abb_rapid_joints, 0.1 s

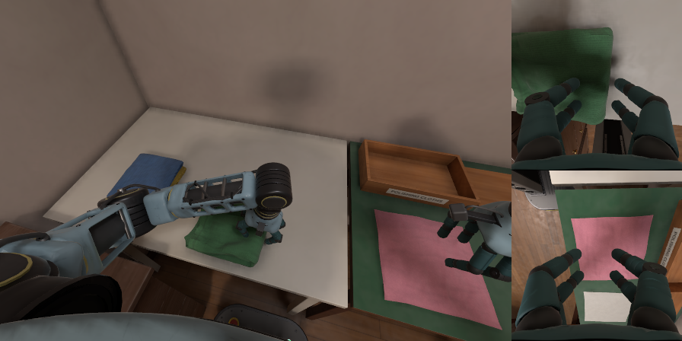R joints 119 90 -114 132 93 -93 44, 345 -327 190, 0 0 -100, 100 -2 0, 40, tips 19 -28 131, 19 28 131, -19 28 131, -19 -28 131. L joints 41 24 -66 117 48 -114 165, 340 63 59, 0 11 -99, -2 -99 -11, 47, tips 19 32 131, 19 -31 131, -19 -31 131, -19 31 131. Torso joints 680. Base. Head 14 52. Camera 126 17 594, 60 15 -78, 25 -97 0
T_ROB_R: MoveAbsJ [118.9,89.9,-114.0,132.2,93.1,-93.2,43.7], vmax, fine, tool0;
T_ROB_R: g_MoveTo 40.0;
T_ROB_R: Set_thumb [18.8,-28.2,131.2];
T_ROB_R: Set_index [18.6,28.0,130.9];
T_ROB_R: Set_middle [-18.6,27.7,131.2];
T_ROB_R: Set_ring [-18.6,-27.7,131.2];
T_ROB_L: MoveAbsJ [41.4,23.7,-65.7,117.3,48.5,-114.3,165.2], vmax, fine, tool0;
T_ROB_L: g_MoveTo 46.6;
T_ROB_L: Set_thumb [18.9,31.7,130.7];
T_ROB_L: Set_index [18.6,-31.1,131.3];
T_ROB_L: Set_middle [-18.6,-31.0,131.1];
T_ROB_L: Set_ring [-18.6,31.0,131.1];
Set_torso [680.5];
Set_base [0.0,0.0,0.0];
Set_head [14.3,51.5];

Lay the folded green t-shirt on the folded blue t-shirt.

T_ROB_R: g_MoveTo 40.5;
T_ROB_R: Set_thumb [18.8,-28.6,131.1];
T_ROB_R: Set_index [18.6,28.2,131.6];
T_ROB_R: Set_middle [-18.6,27.8,131.1];
T_ROB_R: Set_ring [-18.6,-27.8,131.2];
T_ROB_L: MoveAbsJ [40.3,24.1,-67.2,115.9,46.2,-111.7,164.4], vmax, fine, tool0;
T_ROB_L: g_MoveTo 47.1;
T_ROB_L: Set_thumb [18.9,31.9,130.8];
T_ROB_L: Set_index [18.6,-32.0,130.8];
T_ROB_L: Set_middle [-18.6,-31.8,130.7];
T_ROB_L: Set_ring [-18.6,31.8,130.7];
Set_base [-0.1,0.0,0.0];
